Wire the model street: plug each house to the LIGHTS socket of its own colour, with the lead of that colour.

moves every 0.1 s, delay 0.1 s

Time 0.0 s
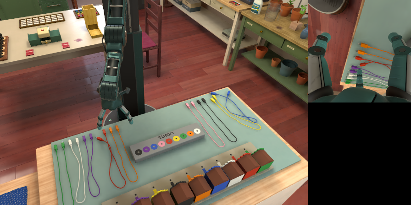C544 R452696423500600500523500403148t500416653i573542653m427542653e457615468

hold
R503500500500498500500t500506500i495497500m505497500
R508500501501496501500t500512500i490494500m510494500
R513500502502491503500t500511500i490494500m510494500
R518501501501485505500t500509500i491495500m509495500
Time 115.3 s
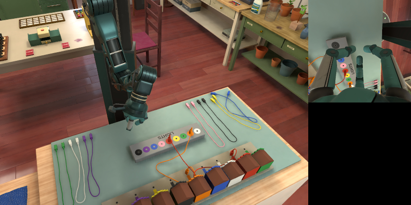C544 R476679400480597515525490596024t500480652i518510652m482510652e462661452

R450519492511512508500
R453518492512512508500
R455517493512512508500
R457516494512512507500
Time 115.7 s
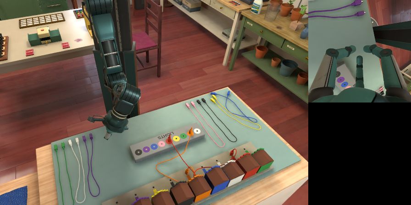C544 R452688397473589537546478586024t500480652i518510652m482510652e455661448

R458516494512511507500
R460517495513511507500
R465517497512510506500
R471517499511508505500
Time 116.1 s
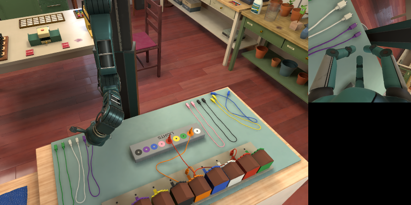C544 R435695396473577558562468571024t500480652i518510652m482510652e450658440

R481516502508506504500
R490515505505504502500
R496511506503502501500
R498507505
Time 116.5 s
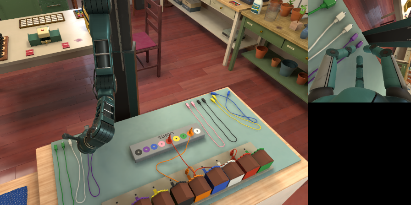C544 R428701397475569568569463562024t500480652i518510652m482510652e447655434

hold
R500501500500500500500
hold
hold
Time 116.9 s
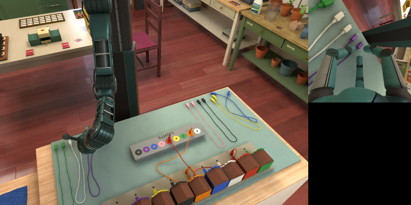C544 R427703398475568569570463562024t500480652i518510652m482510652e446655435

R499501506503499501500
R498502512506499502500
R497506516508499503500
R497509515508499503500
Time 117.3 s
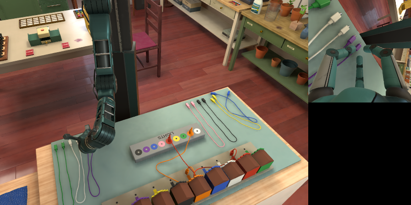C544 R427703401473564572570461560024t500480652i518510652m482510652e446655435

R497510510506498503500
R499509505504499502500
R500507502
R500505500501500500500t500499500
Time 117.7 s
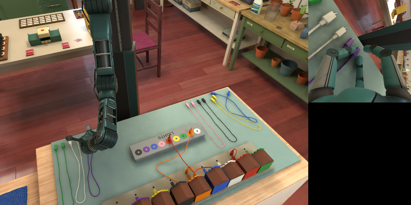C544 R426707405470556577570459558024t500481652i518510652m482510652e447655436

R499502500
R499502500t500499500
hold
Rt500498501
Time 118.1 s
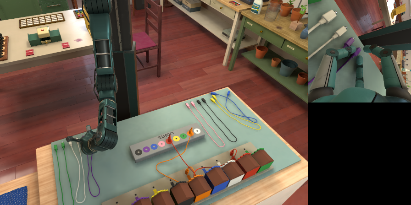C544 R426707405470556577570458558023t500481652i518510652m482510652e447655435

Rm500500501
Rt500503500i496498500m503498500
Rt500504500m504498500
Rt500504500i496498500m504498500
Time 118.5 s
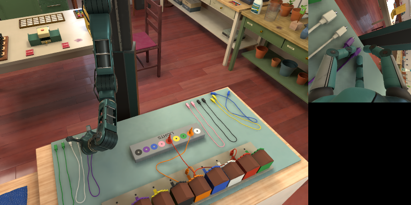C544 R426707405470556577570458558021t500482652i516509652m483510652e447655435

Rt500504500i496498500m504498500
Rt500504500i496498500m504498500
Rt500499500i496498500m501500500
Rt500499500i496497500
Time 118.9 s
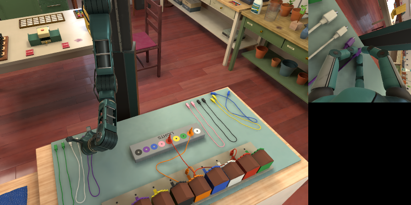C544 R426708405470556577570458558012t500486653i512507653m487508653e447655435

Ri496497500m499500500
Ri495497500
Ri495497500
Rt500502499i498499498m503498498
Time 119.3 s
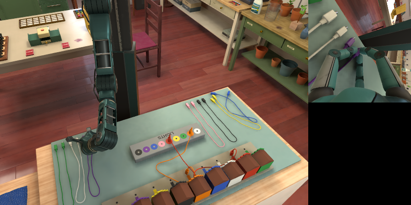C544 R426708405470556577570459558009t500485652i507504653m486508653e447655435

Rt500505498i495497496m508496497
Rt500508496i492495493m511493494
Rt500506497i496498497m507496496
R500498500t500505498i498499499
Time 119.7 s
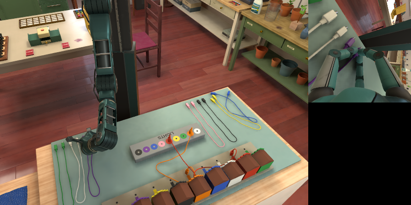C544 R426708405470556577570459558004t500486652i503501650m488507652e447655435

R501493499498499500500
R502486497496499501500
R504477495492499501500
R509472492488499500500
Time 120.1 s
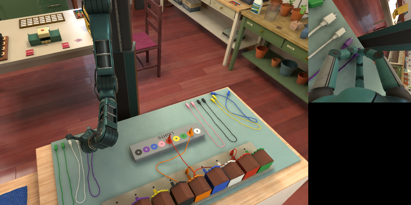C544 R426704404468559574570462560004t500486652i503502650m488507652e447656437

R515470487484499500500
R521471483482500500500t500507497i497498498m508495496
R526473481482500500500t500506497i498498498m507495496
R528476479482500499500i498499499m506496497
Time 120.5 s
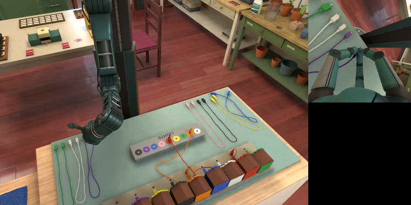C544 R433692398468575557569477568004t500486652i503502650m488507652e449658440

R529476478481500498500m506496497
R529477478481501497500t500505498m506495497
R530477478482502496500m506495497
R532478478482503496500
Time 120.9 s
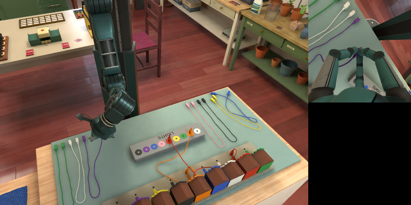C544 R446682388471589535569494572004t500486652i503502650m488507652e455656439

R533478478482504495500
R534480479482505495500
R536481479482505495500
R538485480483505495500
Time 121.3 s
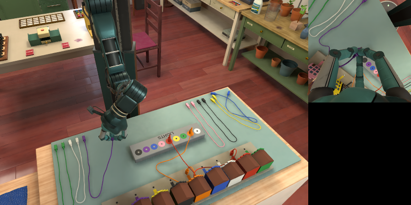C544 R460674379479597511573508567004t500486652i503502650m488507652e461653436

R540490482483505495500
R542495486483505495500i499499499m506495497
R544498495482505495500i499499499m506495497
R542501509482506494500i499499499m506495496
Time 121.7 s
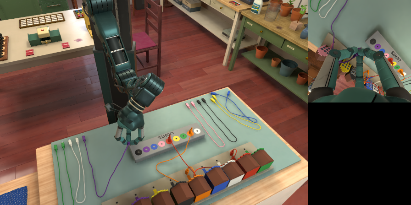C544 R478670371487598488579518558004t500486652i503502650m488507652e469650436

R533505529482506494500i499498499m506495496
R523513541482506495500m506495496
R512527539483506495500t500506497i498498499m506495497
R504539528484506496500t500507497i497497498m507494496
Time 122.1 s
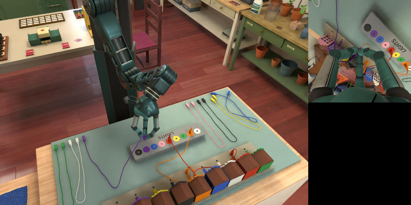C544 R491673383492593463585526546004t500486652i503502650m488507652e472657450

R500544515485506496500t500506497i498498499m506494497
R500541507488505496500i499499499m506495496
R500531502492503497500i499499499m506494496
R500522501i499499499m506494496
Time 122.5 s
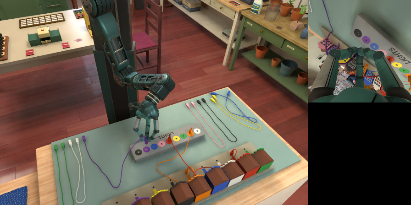C544 R491690388494584446590528534004t500486652i503502650m488507652e463665465

R500513501499501499500i499498499m506494496
R500507500i499498499m506494496
Ri499498499m506494496
Rm506494497
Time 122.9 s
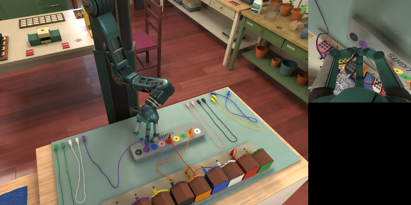C544 R491695389494583444591528532004t500486652i503502650m488507652e461666467

Rm506494497
Rm506494497
R500501500t500508497i496497498m509492495
R500502501502501501500t500509495i495496496m510491493
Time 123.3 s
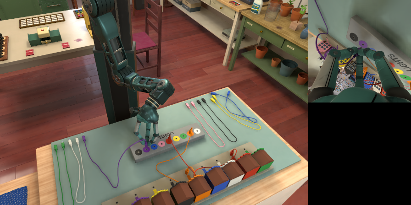C544 R491695388494583444591528532004t500486652i503502650m488507652e461666467

R501504501504501502500i495496496m510491493
R501504500504502503500i495496496m510491493
R500505500503502502500i496496497m510491494
R500505500i496496497m510491494
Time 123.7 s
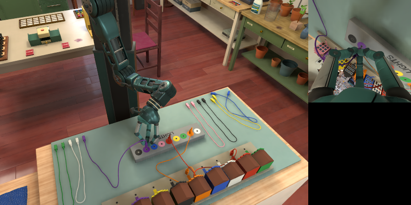C544 R491697389490585448590529531003t500487651i502501649m488507652e462665465

R500505500501500500500i496496497m510491494
R502503500i496496497m510491493
R501502500i496497497m510491493
R498502500i496497497m510491493
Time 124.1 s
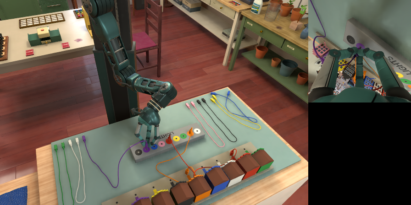C544 R492698389490586449590529531003t500487651i502501649m488507652e463665465

R496502500t500509496i495496497m511491493
R500503500t500511495i494495496m512490492
R502503499t500512494i492494495m514489491
R500503499t500513493i492494494m515488490
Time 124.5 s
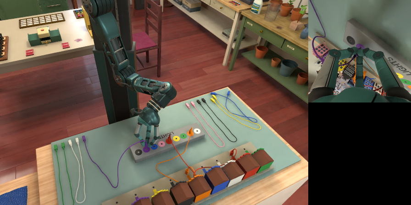C544 R492699389490585449590529531002t500487651i502501649m488507652e463665465

R498504498i492494494m515488490
R499505498i492494494m515488490
R500505498i492494494m515488490
R500505499i492494495m515488490
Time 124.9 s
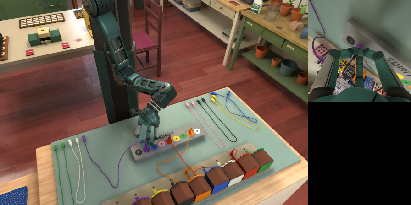C544 R492699389490585449591529531002t500487651i501501649m488507651e463665465

Ri492494495m515488490
Ri493494495m515487490
Ri493495495m515487490
R499505498t499515492i490493492m518486487
R499507499499500501500i489493492m518485487
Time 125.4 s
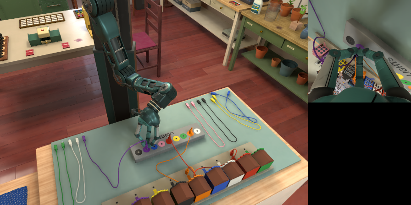C544 R492699389490585449591529531002t500487651i501501649m488507651e463665465

R500510499498500501500i489493492m518485487
R500511499498499500500i489493492m518485487
R499511498499499499500t499515492i490493492m518485487
R498510497502500496500t499515492i490493492m518485487
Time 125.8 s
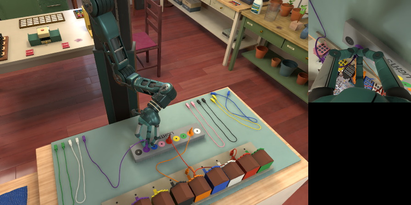C544 R492700389490583446590530530001t500487651i501500648m488507651e462665466

R498509495505500496500t500514493i487492490
R499509494507500500500
R501509495506500505500
R502510496503500508500
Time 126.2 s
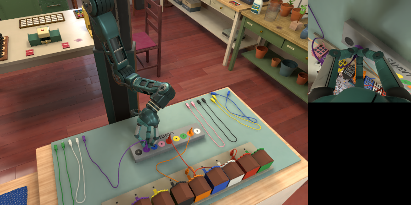C544 R492700389492586449591527531001t500487651i501500648m489507651e462665465

R501511497500499506500
R499510497499499500500
R498510497500500496500
R498510497
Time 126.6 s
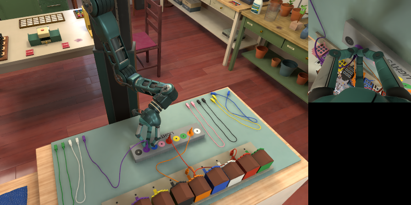C544 R492700389489585448590531531001t500487651i501500648m489507651e464665465

hold
hold
R499503497
R498498497
R498498497
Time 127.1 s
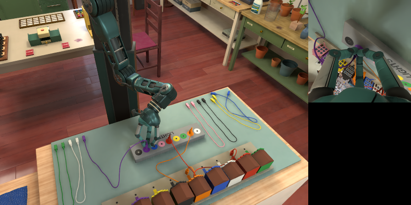C544 R492700389490585448591530530001t500487651i501500648m489507651e463665465

R499499498
hold
hold
R500500499t500513494i488493491m517490490
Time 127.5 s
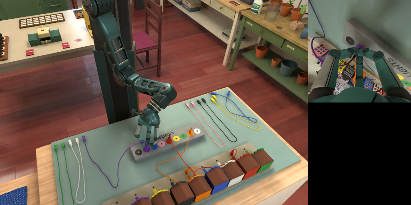C544 R492700389490586449590529531002t500487651i501501649m489507651e463665465

Rt500506497i495497496m507496496
R500500500t500499500i501500500m499500500
R500500500
R500499500t500498499i502501500m499501499
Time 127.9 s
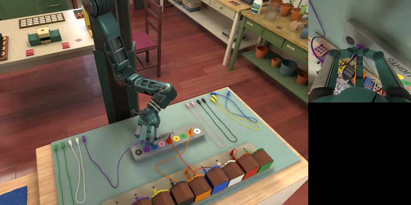C544 R492699388490585449590529531003t500486652i501501649m487507652e463665465

Rt500498499i502501500m499501499
Rt500496500i505503501m497502500
Rt500495501i512507503m496503501
Ri512507503
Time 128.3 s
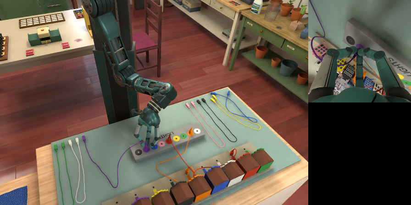C544 R492699388490585449590529531009t500483651i504502649m485508651e463665465

Rt500499501i510506502m499501501
hold
hold
R499500499499498499500i502501501
